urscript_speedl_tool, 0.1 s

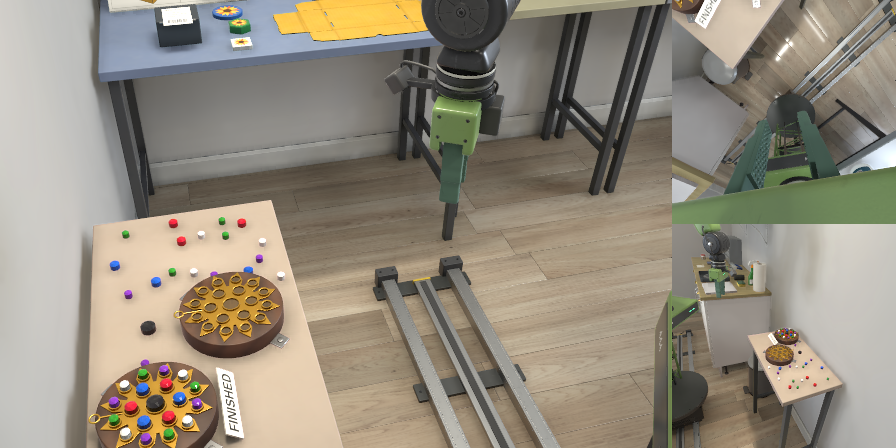R 142 511 704, 1 100 0, 31 0 95, 35. Camera 839, 0 63 78, 100 0 0

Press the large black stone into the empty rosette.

speedl(in_tool([0.206, -0.021, 0.095, 0.01, 0.01, -0.32]), a=5)
rq_move(169)
